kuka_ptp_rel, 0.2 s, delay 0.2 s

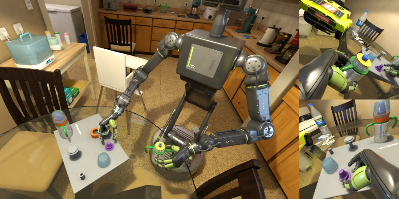R joints 17 32 -27 89 13 -33 92, 600 -214 49, 50 63 -60, 78 -62 -1, 26, tips 15 18 125, 15 75 126, 6 43 74, -10 40 66, -21 40 59. L joints 18 34 -48 98 8 -17 103, 504 45 59, 24 -88 -42, -97 -26 0, 53, tips 16 -13 124, 22 -81 126, 5 -81 126, -12 -78 122, -28 -76 109. Torso joints 424. Base. Camera 855 182 693, -65 -42 -64, -60 80 8

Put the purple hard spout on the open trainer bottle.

R: PTP_REL {A1 0.14, A2 -0.39, A3 -0.04, A4 -0.46, A5 -0.26, A6 0.18, A7 -0.04}
R: GRIP(19.3)
R: SET_thumb({thumb_x -0.9, thumb_y 0.4, thumb_z -0.5})
R: SET_index({index_x -0.4, index_y -0.6, index_z -0.5})
R: SET_middle({middle_x 0.0, middle_y -0.9, middle_z 0.4})
R: SET_ring({ring_x 0.0, ring_y 0.8, ring_z 0.6})
L: PTP_REL {A1 -0.04, A2 0.01, A3 0.03, A4 0.06, A5 -0.03, A6 -0.02, A7 0.00}
L: GRIP(38.2)
